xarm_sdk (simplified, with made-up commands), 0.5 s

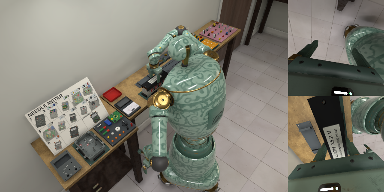R 405 -36 889, -1 -1 -100, -100 1 1, 58. L 109 341 497, 0 0 -100, 1 -100 0, 110. Base. Camera -459 844 1983, 53 -46 -71, -71 -70 -7
right.set_servo_cartesian([404.9, -36.4, 888.5, 179.7, -0.4, -90.5])
right.set_gripper_position(446)
left.set_servo_cartesian([108.6, 340.7, 497.2, -179.9, 0.2, 0.4])
left.set_gripper_position(850)
base.move(0.0, 0.0, 0.0)

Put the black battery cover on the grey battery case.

right.set_servo_cartesian([404.7, -36.7, 875.0, 179.7, -0.4, -90.5])
right.set_gripper_position(415)
left.set_servo_cartesian([108.5, 340.6, 497.3, -179.9, 0.2, 0.4])
